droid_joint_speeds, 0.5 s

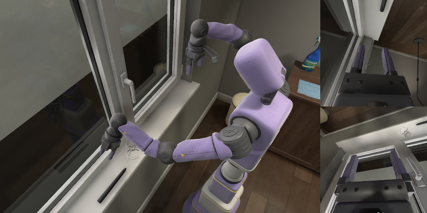R joints 125 14 -86 73 120 -110 66, 328 -17 540, 0 0 -100, 0 100 0, 68. L joints 56 38 -18 58 10 -99 87, 429 435 305, 9 49 -87, -97 -15 -18, 36. Torso joints 656. Camera -48 617 1122, 44 -49 -75, -75 -66 -1

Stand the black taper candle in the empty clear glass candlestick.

[-0.07, 0.00, 0.13, 0.01, -0.09, -0.07, 0.05, 0.00, -0.02, -0.02, 0.07, 0.03, -0.05, -0.02, -0.03, 0.47, -0.087]
